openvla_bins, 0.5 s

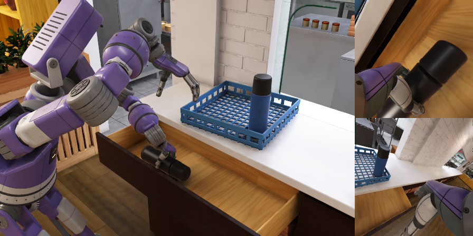R -1 -75 1090, 2 88 48, 98 7 -16, 96, tips 15 -12 123, 21 106 124, 4 106 125, -13 107 122. L -61 210 1589, -27 79 55, -71 22 -67, 64, tips 16 -6 125, 21 -84 126, 4 -86 125, -12 -87 122. Camera 991, -2 -88 -48

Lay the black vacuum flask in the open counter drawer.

128 128 128 128 128 128 255 128 128 128 128 128 128 128 128 128 128 128 128 129 141 136 126 126 128 131 128 128 128 128 128 128 128 128 128 128 128 128
